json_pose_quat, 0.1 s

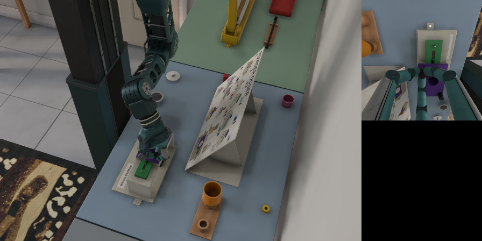R 155 -188 145, 0 0 -100, -87 49 0, 10, tips 0 -13 151, 11 7 151, -12 7 152. Base. Camera 452 -787 1159, -21 58 -78, 94 34 0
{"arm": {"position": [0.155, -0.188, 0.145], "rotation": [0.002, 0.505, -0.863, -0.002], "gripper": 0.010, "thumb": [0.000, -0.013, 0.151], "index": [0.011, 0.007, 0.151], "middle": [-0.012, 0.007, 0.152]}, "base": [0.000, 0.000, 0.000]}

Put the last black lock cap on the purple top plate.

{"arm": {"position": [0.155, -0.187, 0.135], "gripper": 0.000, "thumb": [0.000, -0.003, 0.146], "index": [-0.004, -0.001, 0.142], "middle": [0.003, -0.002, 0.143]}}
